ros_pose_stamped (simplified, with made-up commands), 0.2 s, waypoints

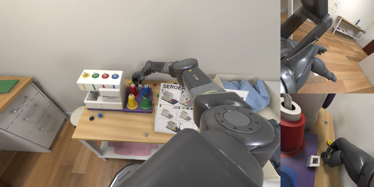R 589 -424 776, 0 0 -100, 89 46 0, 5, tips 15 32 124, 16 61 125, 6 44 74, -10 40 65, -21 40 59. L -82 334 539, -77 44 -47, 51 86 -3, 96, tips 15 12 123, 21 -106 124, 4 -106 125, -13 -107 122, -28 -104 102. Base. Head -37 49. Camera 60 -48 1419, 51 -40 -76, -61 -80 1
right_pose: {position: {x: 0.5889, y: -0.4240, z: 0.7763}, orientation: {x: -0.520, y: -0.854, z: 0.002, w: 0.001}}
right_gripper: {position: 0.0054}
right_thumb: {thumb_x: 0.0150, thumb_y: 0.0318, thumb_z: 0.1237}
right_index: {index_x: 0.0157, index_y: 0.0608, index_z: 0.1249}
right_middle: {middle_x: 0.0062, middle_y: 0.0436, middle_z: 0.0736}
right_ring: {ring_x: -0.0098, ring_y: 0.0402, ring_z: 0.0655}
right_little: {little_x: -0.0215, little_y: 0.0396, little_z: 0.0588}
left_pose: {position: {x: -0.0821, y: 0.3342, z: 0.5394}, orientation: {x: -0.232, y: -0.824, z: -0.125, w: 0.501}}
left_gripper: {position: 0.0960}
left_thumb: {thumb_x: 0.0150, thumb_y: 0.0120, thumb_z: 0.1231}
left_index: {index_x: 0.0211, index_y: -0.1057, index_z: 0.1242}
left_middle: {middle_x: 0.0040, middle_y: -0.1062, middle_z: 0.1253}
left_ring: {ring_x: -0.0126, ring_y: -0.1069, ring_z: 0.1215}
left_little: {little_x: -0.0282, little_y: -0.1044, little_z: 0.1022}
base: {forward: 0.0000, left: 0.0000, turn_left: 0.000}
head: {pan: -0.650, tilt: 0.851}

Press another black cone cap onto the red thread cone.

right_pose: {position: {x: 0.5882, y: -0.4241, z: 0.7893}, orientation: {x: -0.516, y: -0.856, z: -0.002, w: 0.001}}
right_gripper: {position: 0.0000}
right_thumb: {thumb_x: 0.0170, thumb_y: 0.0487, thumb_z: 0.1187}
right_index: {index_x: 0.0187, index_y: 0.0438, index_z: 0.1189}
right_middle: {middle_x: 0.0063, middle_y: 0.0436, middle_z: 0.0689}
right_ring: {ring_x: -0.0097, ring_y: 0.0401, ring_z: 0.0602}
right_little: {little_x: -0.0204, little_y: 0.0406, little_z: 0.0550}
left_pose: {position: {x: -0.0824, y: 0.3342, z: 0.5393}, orientation: {x: -0.228, y: -0.827, z: -0.122, w: 0.499}}
base: {forward: -0.0004, left: 0.0003, turn_left: 0.000}
